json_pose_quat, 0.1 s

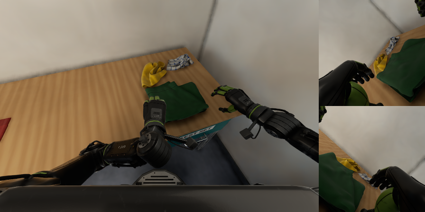R 428 -274 952, 53 24 -81, 70 42 58, 60, tips 15 10 124, 21 84 125, 4 84 125, -13 84 121, -28 87 109. L 356 2 971, 45 13 -88, -89 12 -44, 60, tips 15 -9 124, 21 -84 125, 4 -84 125, -13 -84 122, -27 -87 109. Base. Head 0 54. Camera 92 -11 1388, 58 1 -81, 0 -100 -1
{"right": {"position": [0.428, -0.274, 0.952], "rotation": [0.179, 0.478, 0.824, 0.246], "gripper": 0.060, "thumb": [0.015, 0.010, 0.124], "index": [0.021, 0.084, 0.125], "middle": [0.004, 0.084, 0.125], "ring": [-0.013, 0.084, 0.121], "little": [-0.028, 0.087, 0.109]}, "left": {"position": [0.356, 0.002, 0.971], "rotation": [0.219, -0.655, 0.716, -0.106], "gripper": 0.060, "thumb": [0.015, -0.009, 0.124], "index": [0.021, -0.084, 0.125], "middle": [0.004, -0.084, 0.125], "ring": [-0.013, -0.084, 0.122], "little": [-0.027, -0.087, 0.109]}, "base": [0.000, 0.000, 0.000], "head": [-0.002, 0.948]}

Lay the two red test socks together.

{"right": {"position": [0.428, -0.270, 0.954], "rotation": [0.179, 0.477, 0.824, 0.245]}, "left": {"position": [0.356, 0.006, 0.971], "rotation": [0.217, -0.655, 0.716, -0.107], "ring": [-0.013, -0.085, 0.122]}, "base": [0.003, 0.031, 0.043]}
